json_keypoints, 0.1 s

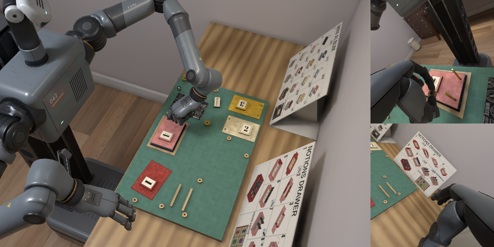R 439 -301 305, -1 0 -100, 97 25 0, 96, tips 17 -13 122, 29 106 123, 6 107 125, -18 107 121. L 439 189 95, 1 0 -100, 66 75 1, 4, tips 17 -32 106, 25 -59 108, 6 -45 64, -14 -42 57. Base. Camera 760 -568 1205, -22 55 -81, 93 38 0
{"right": {"points": [439.5, -301.5, 425.3, 382.7, -315.6, 305.5, 494.9, -286.2, 305.0], "thumb": [16.9, -12.7, 121.9], "index": [29.1, 106.0, 123.5], "middle": [5.6, 107.0, 124.6], "ring": [-18.0, 106.8, 121.1]}, "left": {"points": [438.3, 189.3, 215.2, 447.2, 198.3, 95.3, 431.4, 180.6, 95.1], "thumb": [17.2, -31.7, 106.4], "index": [25.0, -58.7, 108.4], "middle": [5.6, -45.0, 63.6], "ring": [-13.5, -42.3, 56.7]}, "base": [0.0, 0.0, 0.000]}

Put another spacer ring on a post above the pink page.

{"right": {"points": [440.0, -302.1, 424.8, 383.2, -316.3, 305.1, 495.4, -286.8, 304.5], "thumb": [16.8, -12.7, 121.9]}, "left": {"points": [434.9, 200.5, 218.1, 441.1, 208.3, 98.1, 428.4, 192.8, 98.1], "thumb": [18.1, -35.1, 105.2], "index": [25.1, -54.7, 106.6], "ring": [-13.3, -41.5, 57.1]}, "base": [0.0, 0.0, -0.001]}
